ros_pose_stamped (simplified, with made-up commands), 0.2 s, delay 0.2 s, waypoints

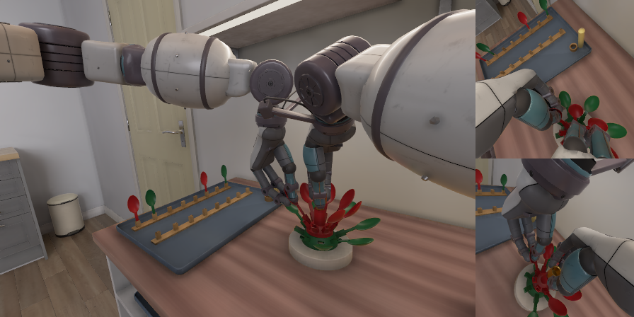R 784 48 130, 0 -1 -100, 92 39 0, 17, tips 20 38 153, 34 76 154, 8 76 154. L 779 117 114, 6 -50 -86, -3 -87 50, 0, tips 22 -52 152, 34 -65 154, 9 -63 154. Base. Camera 348 -147 323, 70 68 -23, 68 -73 -7
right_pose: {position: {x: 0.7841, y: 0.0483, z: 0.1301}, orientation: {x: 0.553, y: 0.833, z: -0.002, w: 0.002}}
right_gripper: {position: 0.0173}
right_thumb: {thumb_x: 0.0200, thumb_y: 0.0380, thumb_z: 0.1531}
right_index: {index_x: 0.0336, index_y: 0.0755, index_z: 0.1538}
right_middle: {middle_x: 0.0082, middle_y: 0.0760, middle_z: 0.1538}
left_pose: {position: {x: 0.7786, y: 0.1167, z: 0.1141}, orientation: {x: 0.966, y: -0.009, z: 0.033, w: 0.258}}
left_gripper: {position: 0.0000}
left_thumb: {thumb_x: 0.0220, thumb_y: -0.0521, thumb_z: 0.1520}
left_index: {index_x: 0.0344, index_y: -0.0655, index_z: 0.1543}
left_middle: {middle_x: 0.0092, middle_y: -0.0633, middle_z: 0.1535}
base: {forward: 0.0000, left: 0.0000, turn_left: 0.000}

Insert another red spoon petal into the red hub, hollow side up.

right_pose: {position: {x: 0.7836, y: 0.0532, z: 0.1301}, orientation: {x: 0.551, y: 0.835, z: 0.000, w: 0.000}}
right_gripper: {position: 0.0018}
right_thumb: {thumb_x: 0.0258, thumb_y: 0.0580, thumb_z: 0.1470}
right_index: {index_x: 0.0324, index_y: 0.0684, index_z: 0.1517}
right_middle: {middle_x: 0.0079, middle_y: 0.0676, middle_z: 0.1504}
left_pose: {position: {x: 0.7781, y: 0.1105, z: 0.1047}, orientation: {x: 0.965, y: -0.010, z: 0.030, w: 0.259}}
left_thumb: {thumb_x: 0.0246, thumb_y: -0.0739, thumb_z: 0.1427}
left_index: {index_x: 0.0309, index_y: -0.0532, index_z: 0.1492}
left_middle: {middle_x: 0.0078, middle_y: -0.0521, middle_z: 0.1480}
base: {forward: 0.0002, left: -0.0002, turn_left: 0.001}
